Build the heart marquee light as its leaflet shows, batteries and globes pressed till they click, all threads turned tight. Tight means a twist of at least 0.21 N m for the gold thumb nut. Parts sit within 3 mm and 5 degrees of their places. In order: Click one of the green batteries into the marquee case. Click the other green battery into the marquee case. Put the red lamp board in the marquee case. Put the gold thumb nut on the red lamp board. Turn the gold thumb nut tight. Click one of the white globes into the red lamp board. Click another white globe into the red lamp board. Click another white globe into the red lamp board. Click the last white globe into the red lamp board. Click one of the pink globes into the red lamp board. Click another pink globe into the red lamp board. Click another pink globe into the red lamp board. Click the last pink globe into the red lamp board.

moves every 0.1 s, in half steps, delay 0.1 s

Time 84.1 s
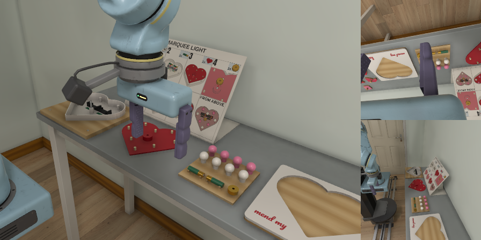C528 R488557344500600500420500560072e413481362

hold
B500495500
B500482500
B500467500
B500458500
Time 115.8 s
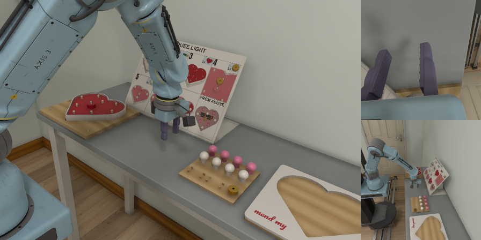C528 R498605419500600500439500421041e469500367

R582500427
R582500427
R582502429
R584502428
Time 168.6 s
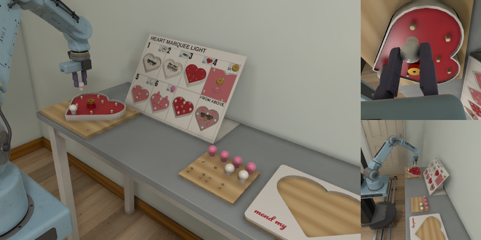C528 R411603508500600500562500578024e395515438

hold
hold
R501516498
R501530498
R500534500
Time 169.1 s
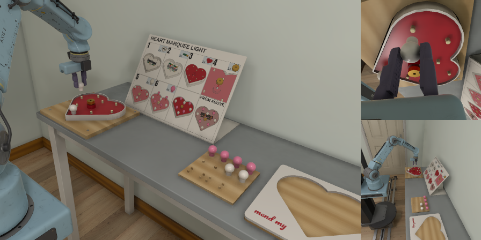C528 R411605508500600500562500579024e394516438

R498528499
R499524497
R500522500
R500522500
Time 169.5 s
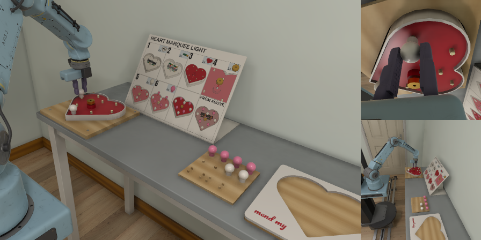C528 R411612508500600500562500579024e394519441

R500520500
hold
hold
R500506500
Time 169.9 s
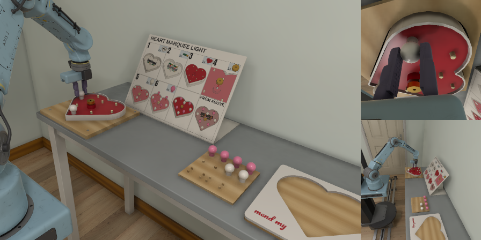C528 R411613508499600500562500579024e394519441

R500496500
R500492500
hold
hold
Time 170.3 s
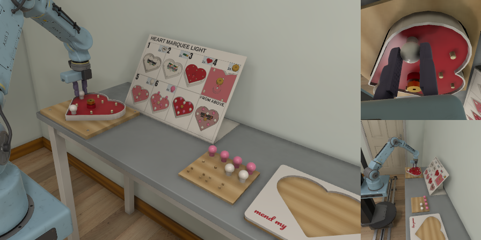C528 R411612508500600500562500579024e394519441

hold
R502502501
R502504501500500500510
R500504500
